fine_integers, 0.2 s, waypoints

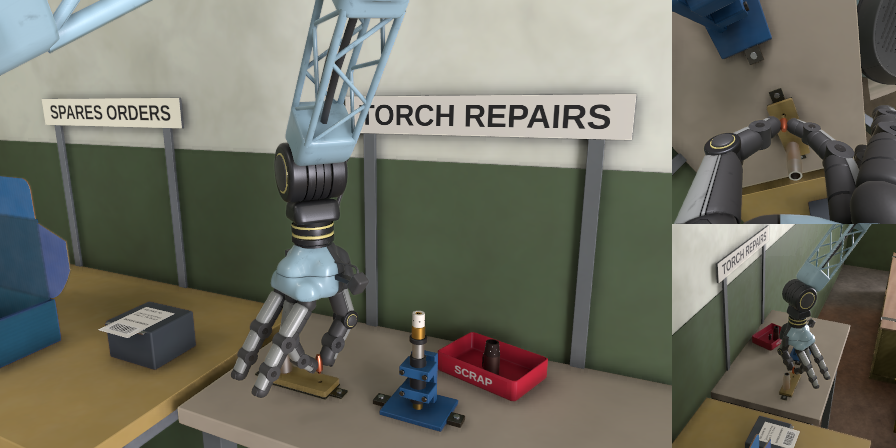R 628 328 55, 0 0 -100, -100 -4 0, 6, tips 0 -16 175, 30 117 164, 0 13 177, -30 114 165. Camera 204 -315 456, 57 79 -25, 81 -59 -3
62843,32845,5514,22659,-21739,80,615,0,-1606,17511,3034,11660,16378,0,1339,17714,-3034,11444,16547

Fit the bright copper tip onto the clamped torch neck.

63467,31687,8613,22644,-21745,69,0,0,-746,17243,3034,10860,16978,0,53,17229,-3034,10644,17047
